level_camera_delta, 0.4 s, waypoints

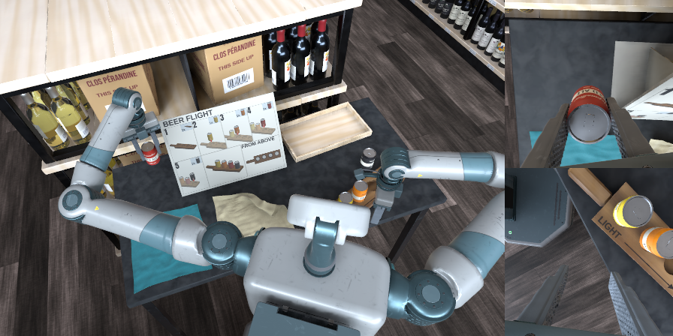R 332 1061 605, 0 100 0, 31 0 95, 58. L -437 1011 849, -1 100 1, 88 1 47, 50. Base. Camera 1205, -5 80 60, 100 7 0

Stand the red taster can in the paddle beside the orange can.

R500500501 L664497427499532499495 B500500500
